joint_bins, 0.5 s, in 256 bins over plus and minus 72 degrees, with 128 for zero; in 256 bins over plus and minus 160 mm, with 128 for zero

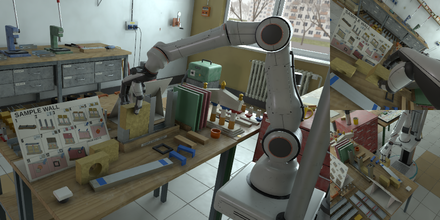R joints -12 10 104 -30 37 24, 677 105 301, 0 1 -100, 99 -13 -1, 41, tips 22 34 176, 34 96 178, 9 96 178, -14 60 80, -31 59 72. Torso joints 524. Base. Camera -141 936 759, 56 -74 -36, -77 -63 9

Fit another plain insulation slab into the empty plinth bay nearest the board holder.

149 133 111 152 135 85 49 128 128 128 128 128 128 128 128 128 128 128 128 128 128 128 128 128 128 128
